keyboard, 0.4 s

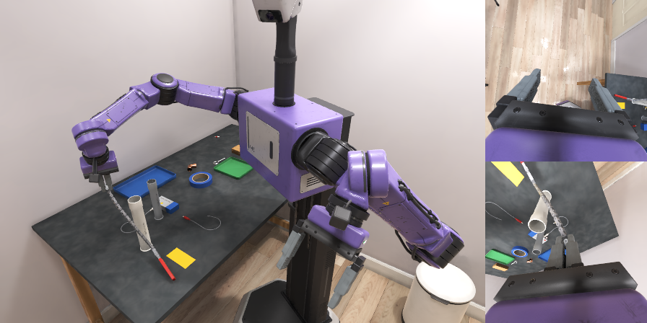R -451 542 826, -13 96 26, -90 -1 -43, 9. L 98 450 371, -48 80 -36, -73 -13 68, 94. Base. Camera 1642, -2 49 87, 100 3 0

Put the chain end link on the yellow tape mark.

R> a23 f55 w35 k8 e11 l2 x9
